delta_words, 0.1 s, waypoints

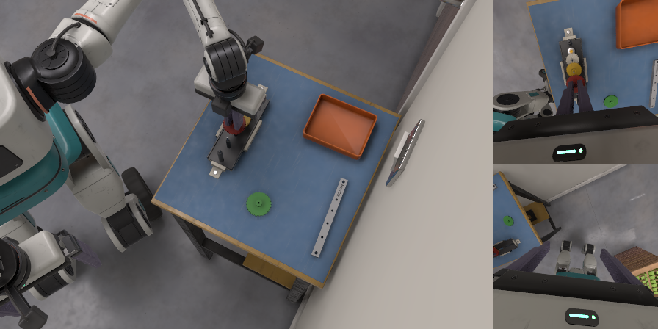R -328 850 88, 0 100 0, -85 0 -53, 128. L -59 1057 449, 0 100 0, 89 0 -46, 10. Base. Camera 1950, -3 95 31, 100 3 0

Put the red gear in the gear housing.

R right 0 L left 1 down 7 tipaway 0 close 10 B500500500
